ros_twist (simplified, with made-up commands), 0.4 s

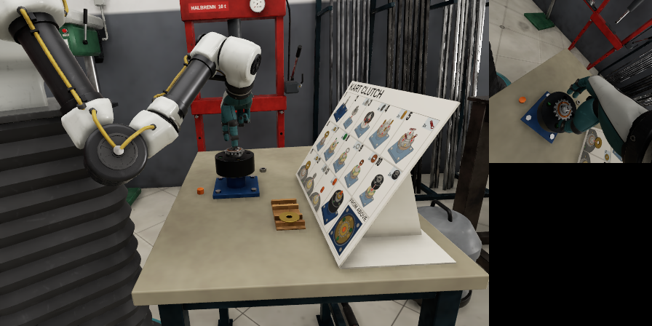R 397 -209 991, 0 0 -100, 42 91 0, 61, tips 15 9 124, 24 85 126, 6 84 125, -10 41 64, -21 39 59. Base. Camera -20 -848 1185, 55 77 -32, 81 -59 -5

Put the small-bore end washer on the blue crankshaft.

twist: {linear: {x: 0.000, y: 0.001, z: 0.016}, angular: {x: 0.00, y: 0.00, z: 0.00}}
gripper: {position: 0.060}
thumb: {thumb_x: 0.000, thumb_y: 0.000, thumb_z: 0.000}
index: {index_x: 0.000, index_y: 0.000, index_z: 0.000}
middle: {middle_x: 0.000, middle_y: 0.000, middle_z: 0.000}
ring: {ring_x: 0.000, ring_y: 0.000, ring_z: 0.003}
little: {little_x: 0.000, little_y: 0.000, little_z: 0.000}
cmd_vel: {linear: {x: 0.000, y: 0.000}, angular: {z: 0.000}}
